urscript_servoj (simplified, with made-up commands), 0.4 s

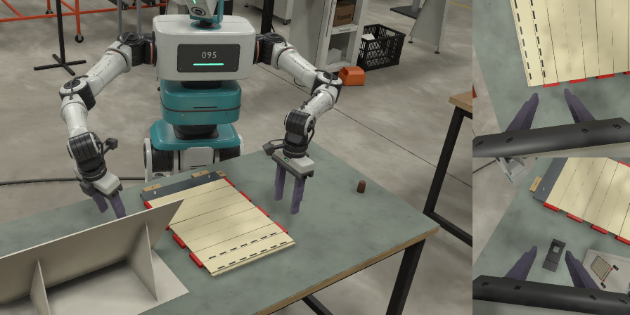R joints 77 37 -69 46 -90 102 60, 552 -330 77, -21 25 -94, 78 62 0, 70. L joints 85 21 -82 62 83 -93 -30, 588 159 97, 0 0 -100, -94 -35 0, 65. Torso joints 393. Base. Camera 1817 -356 1006, -83 24 -50, 23 97 8
right: servoj([1.3434, 0.6399, -1.1985, 0.7970, -1.5779, 1.7826, 1.0540])
right: rq_move(115)
left: servoj([1.4813, 0.3737, -1.4356, 1.0779, 1.4470, -1.6203, -0.5193])
left: rq_move(126)
set_torso([0.393])
set_base([0.000, 0.000, 0.0000])

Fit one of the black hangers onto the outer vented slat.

right: servoj([1.3436, 0.5986, -1.1800, 0.6242, -1.5725, 1.7193, 1.1461])
left: servoj([1.4805, 0.3715, -1.4357, 1.0738, 1.4478, -1.6212, -0.5217])
